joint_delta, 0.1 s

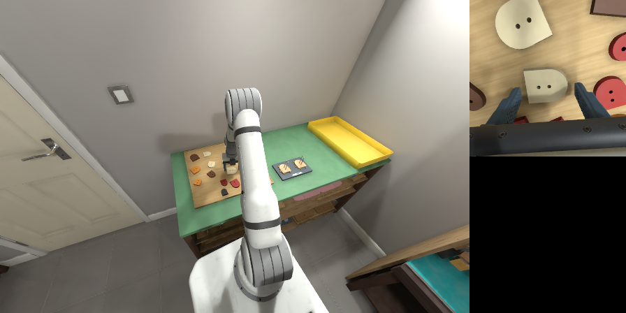R joints 15 47 103 0 30 2, 581 -137 838, 0 0 -100, -30 -95 0, 76. Torso joints 544. Base. Head -25 45. Camera -2 116 1578, 64 -30 -71, -42 -91 0

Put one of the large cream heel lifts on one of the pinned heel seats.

R500515497500489500500 B500500500 E500500
